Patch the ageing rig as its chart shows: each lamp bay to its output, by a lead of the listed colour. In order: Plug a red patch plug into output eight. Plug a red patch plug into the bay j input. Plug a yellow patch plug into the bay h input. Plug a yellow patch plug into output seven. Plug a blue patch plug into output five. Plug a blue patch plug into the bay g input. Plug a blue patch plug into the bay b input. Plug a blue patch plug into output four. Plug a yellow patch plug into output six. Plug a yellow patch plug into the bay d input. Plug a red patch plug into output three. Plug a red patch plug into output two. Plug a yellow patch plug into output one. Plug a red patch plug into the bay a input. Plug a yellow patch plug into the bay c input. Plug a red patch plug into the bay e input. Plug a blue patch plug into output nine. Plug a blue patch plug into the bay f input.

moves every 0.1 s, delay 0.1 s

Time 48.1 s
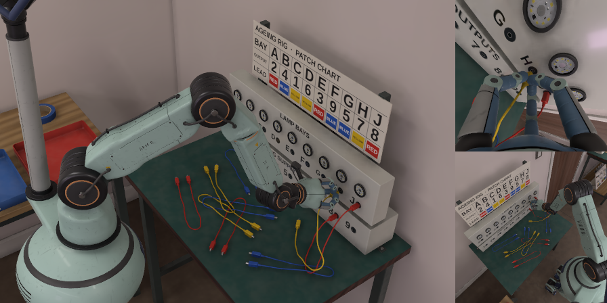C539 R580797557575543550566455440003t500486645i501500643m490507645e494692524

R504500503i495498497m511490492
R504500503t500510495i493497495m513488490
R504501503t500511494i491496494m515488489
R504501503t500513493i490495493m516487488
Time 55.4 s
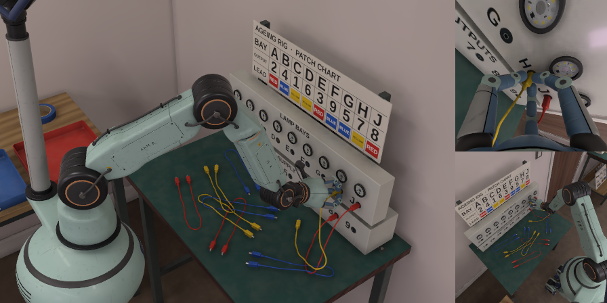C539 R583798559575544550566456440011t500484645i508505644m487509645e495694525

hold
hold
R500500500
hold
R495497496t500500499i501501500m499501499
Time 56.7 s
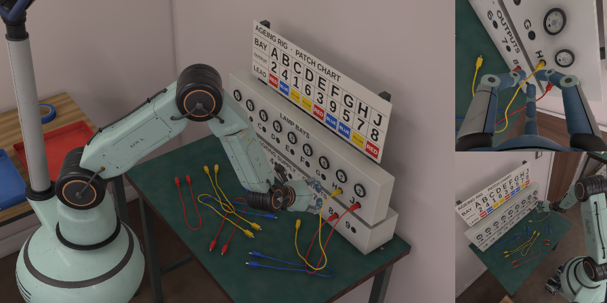C539 R564794549560554559580458458022t500481646i516509646m483510646e488682516

R488532502493484507500
R491534504493484506500
R493534506493484505500
R496532508493485504500
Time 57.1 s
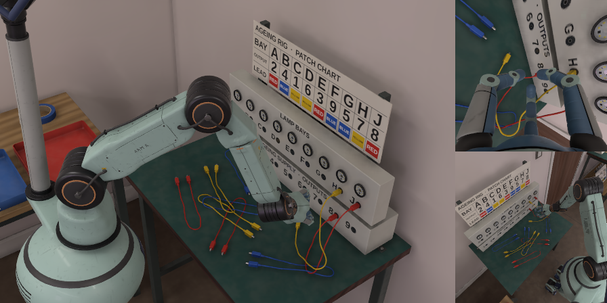C539 R558808550539565565591463482024t500480646i518510646m483510646e493689514

R498532509492485503500
R500531511492486502500
R503530514493488501500
R503523512496492500500
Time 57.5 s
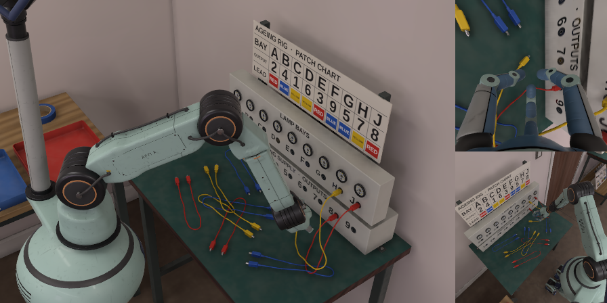C539 R556822554521574564594467507024t500480646i518510646m483510646e499700517

R501510506498497500500
R500501501
hold
R500500500
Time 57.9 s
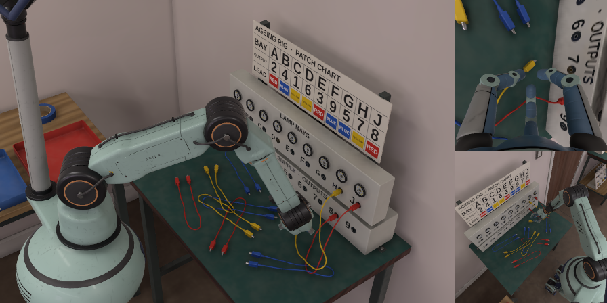C539 R557828557516577562594468515024t500480646i518510646m483510646e501705519

R500505504
R500515511
R501520515
R503517516
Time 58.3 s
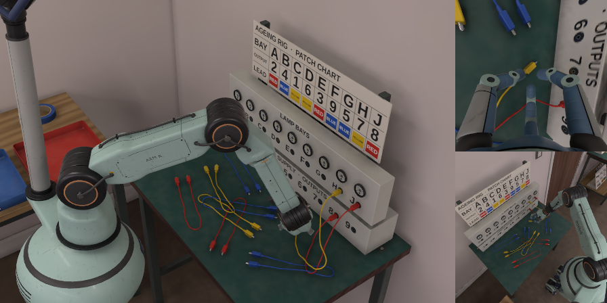C539 R557831559516577562594468515024t500480646i518510646m483510646e502708520

R503513513
R502510507
R500507503
R501507502t500497502m499500501
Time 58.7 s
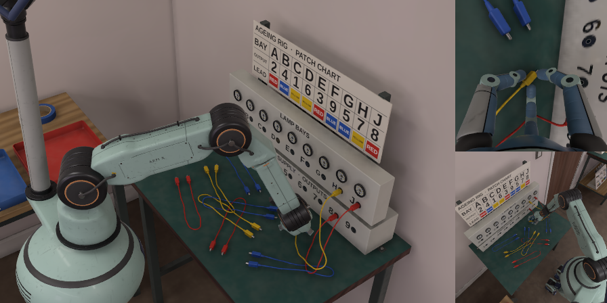C539 R558837564516577562594468515023t500482645i518510646m483510646e504713524

R502507502t500501502i496498500m502497501
hold
Rt500501502m503496501
Rt500502501i496498500m503496500
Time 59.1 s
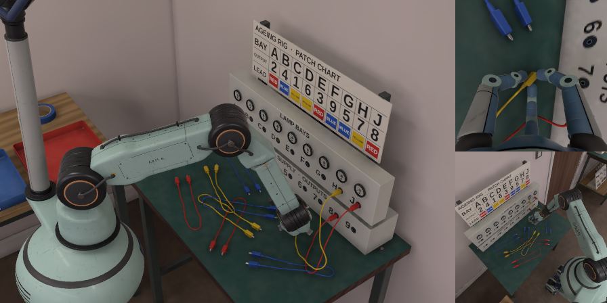C539 R557837564516577562594468515018t500485645i515509646m486510647e504714524

Rt500497501i496498500m499498500
Ri496498500
Ri496498500
Rt500498501i499499499m501497499
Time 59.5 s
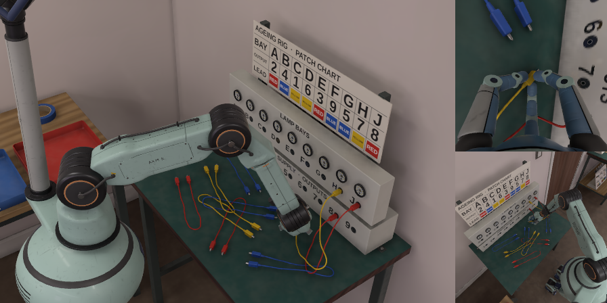C539 R557837564516577562594468515013t500486645i511507647m487509646e504714524

Rt500501500i495497496m505495497
Rt500502500i494496496m506495497
Rt500502500m506495497
hold
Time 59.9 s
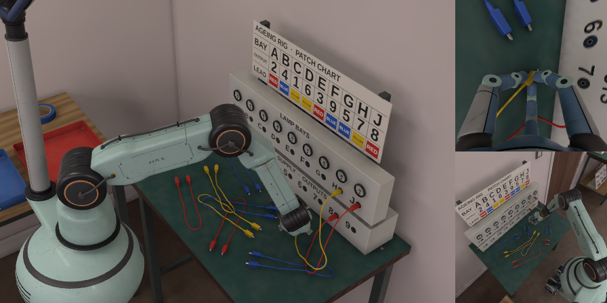C539 R558837565516577562594468515011t500486644i510506645m488508646e504714524

Rt500502500
Rt500503499i493496496m507495496
Rt500504499i492495496m508494496
R501504501t500505499i491495495m509494495
R501501501
R500498500
R497494498
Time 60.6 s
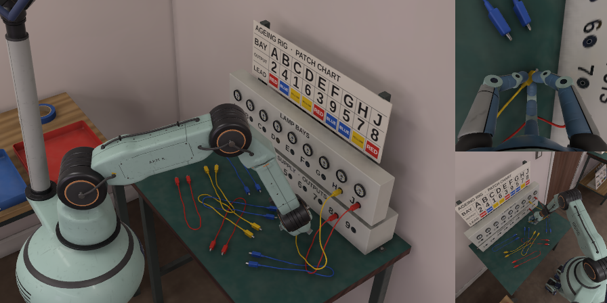C539 R558837565516577562594468515009t500486645i509505644m489508646e504714524

R493489496t500506497i496498498m509493495
R492485494t500504498i503502503m505494497
R493488495i505503504m503493498
R496495498
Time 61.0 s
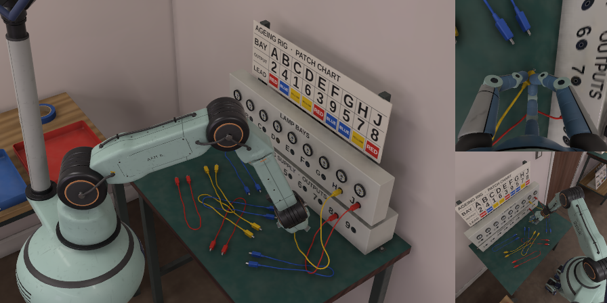C539 R555832563516577562593468515006t500486645i506503644m491509645e502708523

Rt500502499i500500499m499495499
R500500500
hold
hold
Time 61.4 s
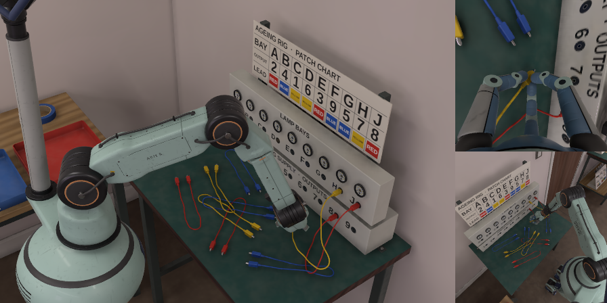C539 R555831563516577562594468515009t500485645i507504644m489508646e501707523

hold
R496492496502502500500t500504498i498499500m504495498
R492485494504505500500t500507497i495497498m507493496
R492486495506509501500i495497497
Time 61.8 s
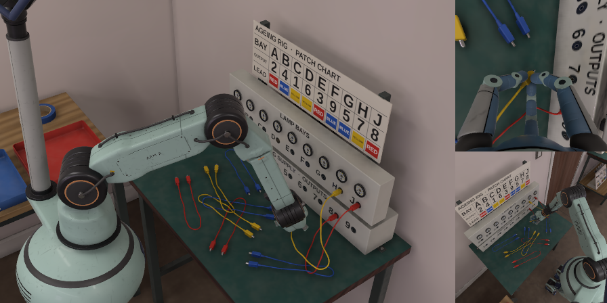C539 R554829562518575563594468512008t500485645i506503644m489507646e501706522

R495492498508512502500t500508497i496498498m507492496
R499495500509514501500
R501496501509515500500t500508496i498499499m508491495
R502497502508515499500t500510495i496497497m510490493
